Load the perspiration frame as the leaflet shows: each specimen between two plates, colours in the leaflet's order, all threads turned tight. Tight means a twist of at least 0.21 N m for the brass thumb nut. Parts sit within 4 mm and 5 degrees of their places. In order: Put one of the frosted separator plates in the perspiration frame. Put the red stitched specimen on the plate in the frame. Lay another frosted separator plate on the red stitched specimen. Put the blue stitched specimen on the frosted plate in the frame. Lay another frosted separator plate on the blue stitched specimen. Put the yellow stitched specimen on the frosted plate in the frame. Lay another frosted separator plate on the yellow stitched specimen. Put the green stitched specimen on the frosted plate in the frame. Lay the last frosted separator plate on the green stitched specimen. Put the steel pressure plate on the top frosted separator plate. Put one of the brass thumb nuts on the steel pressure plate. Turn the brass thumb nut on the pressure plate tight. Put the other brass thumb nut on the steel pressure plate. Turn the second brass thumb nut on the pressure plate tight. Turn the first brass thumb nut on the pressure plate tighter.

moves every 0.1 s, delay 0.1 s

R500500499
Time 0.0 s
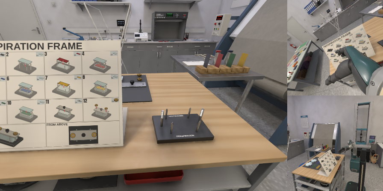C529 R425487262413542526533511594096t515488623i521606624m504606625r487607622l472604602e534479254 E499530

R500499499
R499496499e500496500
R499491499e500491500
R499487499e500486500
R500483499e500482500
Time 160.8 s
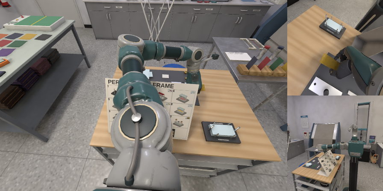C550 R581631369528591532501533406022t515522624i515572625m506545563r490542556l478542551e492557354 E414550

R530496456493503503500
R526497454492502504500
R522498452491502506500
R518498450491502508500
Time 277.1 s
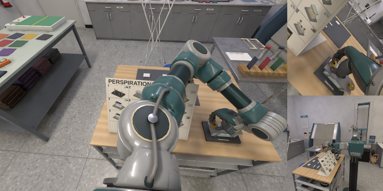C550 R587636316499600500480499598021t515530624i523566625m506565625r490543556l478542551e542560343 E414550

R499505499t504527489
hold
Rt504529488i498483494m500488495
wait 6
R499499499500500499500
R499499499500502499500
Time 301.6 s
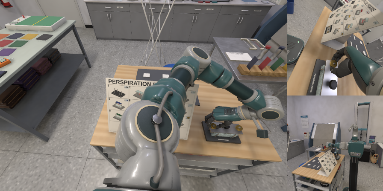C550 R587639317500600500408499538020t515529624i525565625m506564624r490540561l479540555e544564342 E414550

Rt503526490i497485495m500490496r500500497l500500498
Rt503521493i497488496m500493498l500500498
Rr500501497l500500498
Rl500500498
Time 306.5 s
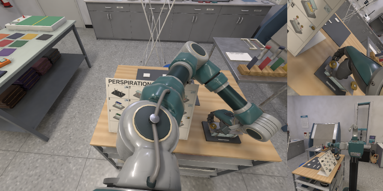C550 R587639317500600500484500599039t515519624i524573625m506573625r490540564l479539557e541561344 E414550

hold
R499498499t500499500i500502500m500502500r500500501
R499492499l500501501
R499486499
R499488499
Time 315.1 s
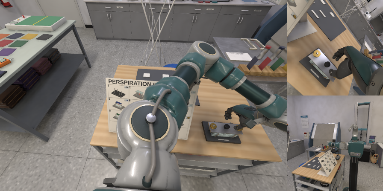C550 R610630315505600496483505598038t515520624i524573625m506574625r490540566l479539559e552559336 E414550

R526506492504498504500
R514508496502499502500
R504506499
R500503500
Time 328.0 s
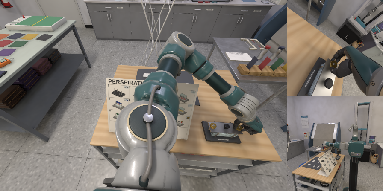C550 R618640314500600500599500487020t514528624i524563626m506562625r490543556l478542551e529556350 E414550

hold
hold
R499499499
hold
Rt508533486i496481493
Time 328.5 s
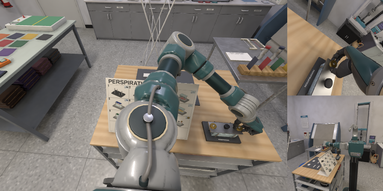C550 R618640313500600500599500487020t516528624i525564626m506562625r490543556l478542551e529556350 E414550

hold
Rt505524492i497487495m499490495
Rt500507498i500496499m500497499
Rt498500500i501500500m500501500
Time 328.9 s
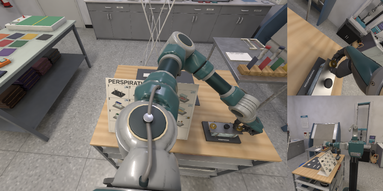C550 R618640313500600500599500487021t517527624i524564626m506562625r490543556l478542551e529556349 E414550

Rt499499500i501501500m501502500
Rt499499500i500502500m500502500
Rt500498500i500502500m500503500
Rt500495500i500506500m500507500r500499502l500499501
Rt500493500i499507500m500509500r500498504l500499503
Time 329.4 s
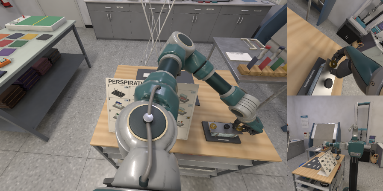C550 R618640313500600500599501487027t516524624i525567626m506566625r490543556l478542551e529556349 E414550

Rt499496500i499506499m500507500r500496505l501498506
Rr500498506
Rt500501500l500499502
Rt500501500r500501503l500500502
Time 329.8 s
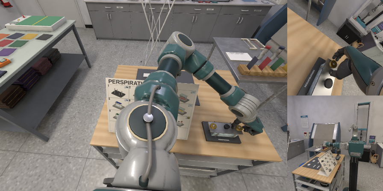C550 R618640313500600500599500487039t515519624i524573625m506573625r490540561l479540556e529556349 E414550

Rr500500502
R499499501r500500502l501499502
R500498503500495500500r500500502l500500502
R500498503500480500500l500500502e506506497
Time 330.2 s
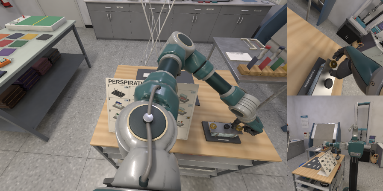C550 R618639314499600500599501489039t515520624i524574625m506574625r490540565l479539558e529556349 E414550

R499499500500464500500
R499500498500454500500
R499499498500450499500
R499499498501449499500
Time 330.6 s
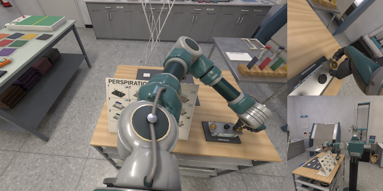C550 R618639314499600499588501547039t515520624i524574625m506574625r490540566l478539560e539559345 E414550

R499499499501448500500
R499499498500448500500
R499499498500448500500
R498500498500448500500
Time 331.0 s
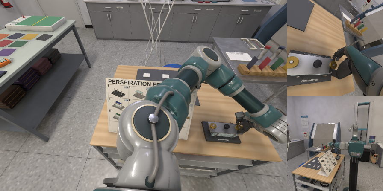C550 R618639314500600500542500591039t515520624i524574625m506574625r490540566l478539560e550562338 E414550

R498500499500448501500
R498500499500448501500
R499499498500450501500
R498499498500465501500
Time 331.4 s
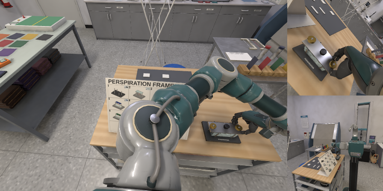C550 R618639314500600500469500595039t515520624i524574625m506574625r490540566l478539560e560566328 E414550

hold
R498499499501497500500
Rt500502500i500499500m500498500
Rt500507500i500494500m500493500
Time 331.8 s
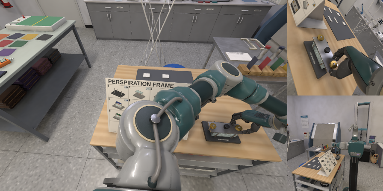C550 R617639314500600501448499586039t515520624i524574625m506574625r490540566l478539560e563567324 E414550

Rt500512500i500489500m500488500
Rt500511500i500489500m500488500
Rt500501499i500494500m500498499
Rt501511496i499498498m500497497r500500499l500500499
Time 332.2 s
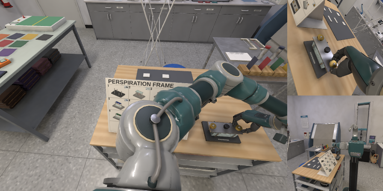C550 R617639314500600501448499586024t515526625i524565626m506565626r490540566l478539560e563567324 E414550

Rt502525491i498493497m499491495r500500497l501500497
Rt503534487i498489496m499487494
Rt503531488i498488496r500500497
Rt503532487i498485495m500485494r500500497l501500498
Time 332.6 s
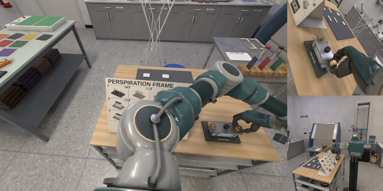C550 R617639314500600501449499586021t516529624i523566625m505564624r490540562l479539557e563568324 E414550

Rl500500498
Rr500500497l500500498
Rr500500497l500500498
hold
Rr499501497l500501498
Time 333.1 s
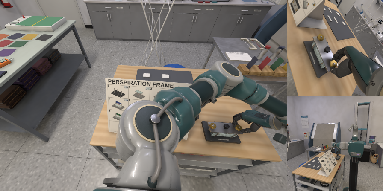C550 R617639314500600501449499586021t516529624i524565625m506564625r491540559l479539553e563567324 E414550

R499499501500501500500
R499499501500505500500
R499499501500510500500t502532487r500501499l500501499
R499499501500513500500
R499499501501515499500
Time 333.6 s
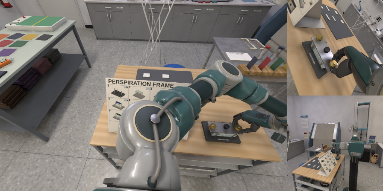C550 R618639314499600500455500589021t515529624i524565625m506564624r490541557l478541552e563567325 E414550

R499499501501515499500r500502499l500501499
R499499501500515500500
R500499501500510500500
R500499501
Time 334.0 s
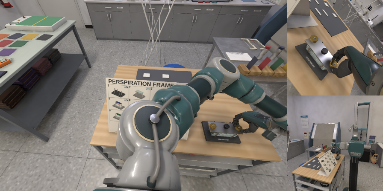C550 R618639314500600500474500597020t512529624i524564624m506564625r490543556l478542551e561566327 E414550

hold
Rt508532487
R500499501500501500500
R500499501500505500500
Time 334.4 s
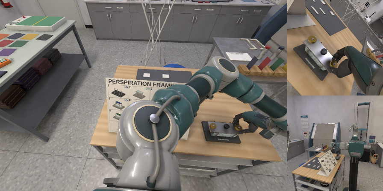C550 R618639314499600500478500598020t513529624i524564624m506564625r490543556l478542551e561566327 E414550

R500499501501510499500
R499499501501513499500
R499499501500514500500
R500499501500515500500
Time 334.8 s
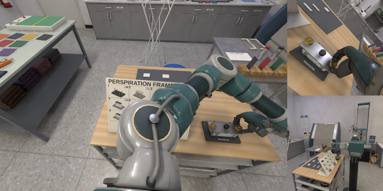C550 R618639314499600500494500600020t512529624i524564624m506564625r490543556l478542551e559565330 E414550

R500499501500515500500
R500498501501514499500t509532487
R500498501501514499500
R500499501500510500500
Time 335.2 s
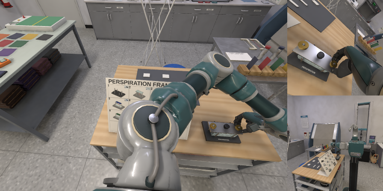C550 R618639314500600500514500599020t511529624i524564624m506564625r490543556l478542551e557563332 E414550

Rt511532487
hold
hold
R500498501501504499500t512533487
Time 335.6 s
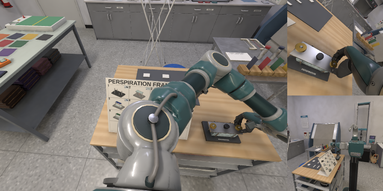C550 R618639314499600500517500599020t512529624i524564624m506564625r490543556l478542551e556563333 E414550

R500498501501508499500
R500499501500510499500
R500499501500509500500t512533486
R500498501501506500500
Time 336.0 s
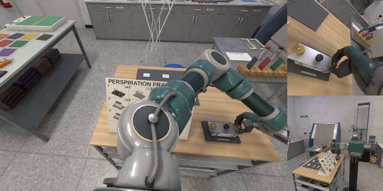C550 R618639314500600500527500596020t512528624i524564624m506564625r490543556l478542551e555563334 E414550

hold
Rt513533486
hold
R499499499500500500500
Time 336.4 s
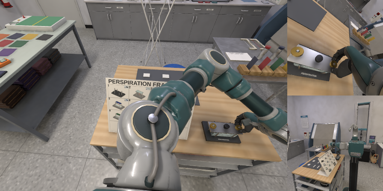C550 R618639314499600501529500596020t513528624i524564624m506564625r490543556l478542551e555563334 E414550

hold
hold
hold
R499499499500500500500t513533486i497486495
hold
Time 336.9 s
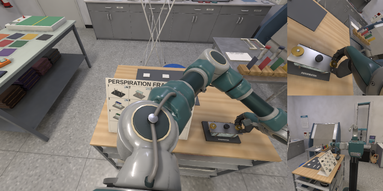C550 R617639314499600500528500596020t514528624i524564624m506564625r490543556l478542551e555563334 E414550

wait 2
Rt510532487m499486494
Rt505516495i498493498m499493497
Rt499500500i500501500m501500500
Rt500499500m500501500
Rt500498500i500502500m500501500
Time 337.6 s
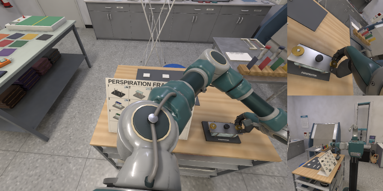C550 R617639314499600500528500596022t516528624i524564625m506565625r490543556l478542551e555563334 E414550

Rt501499500i500502500m500502500
Rt501497500i500503500m500503500
Rt501493500i500508500m500507500r500499502l500499501
Rt500494500r500498506l501498505
Rt499497500i499504500r500498504l500498504
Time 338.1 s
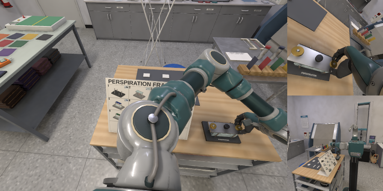C550 R617639314499600500528500596035t516521624i524571625m506571625r490543557l478541551e555563334 E414550

Rr500498507l501498506
Ri500499501
Rr500499505l501499504
hold
